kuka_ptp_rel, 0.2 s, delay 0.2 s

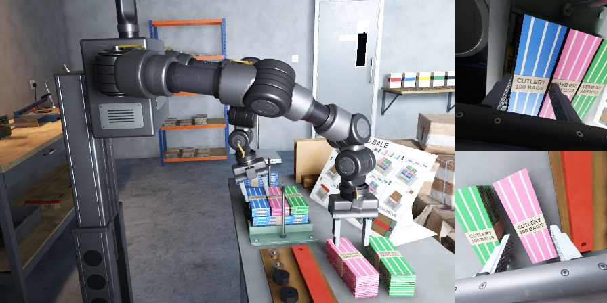R joints 87 24 -127 54 -55 19 39, 637 -356 101, 0 0 -100, -100 4 0, 62. L joints 85 -10 -119 97 -67 -21 109, 432 -25 101, 23 1 -97, 97 1 23, 61. Torso joints 910. Base. Camera 308 -1191 583, 2 96 -27, 100 -4 -3

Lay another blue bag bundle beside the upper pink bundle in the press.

R: PTP_REL {A1 0.02, A2 0.03, A3 0.03, A4 0.10, A5 0.00, A6 -0.07, A7 0.04}
L: PTP_REL {A1 1.20, A2 0.91, A3 0.85, A4 2.96, A5 -0.38, A6 -0.44, A7 0.75}
L: GRIP(61.4)
